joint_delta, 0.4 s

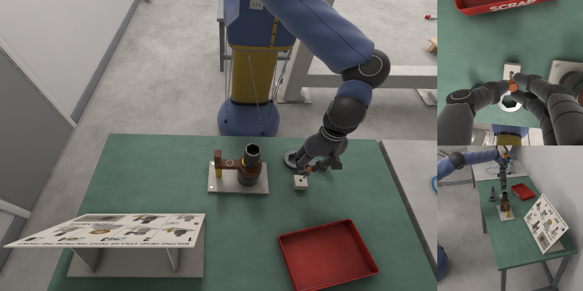R joints 116 -9 -135 54 -61 48 -118, 968 126 988, 1 2 -100, 8 -100 -2, 3, tips 0 -13 176, 15 14 178, -15 12 177. Torso joints 595. Base. Camera 1331 -133 1634, -56 -6 -83, -7 100 -2

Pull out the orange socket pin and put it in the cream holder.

R492489495488482498485497t500509496i500491496m500494498 B500500500
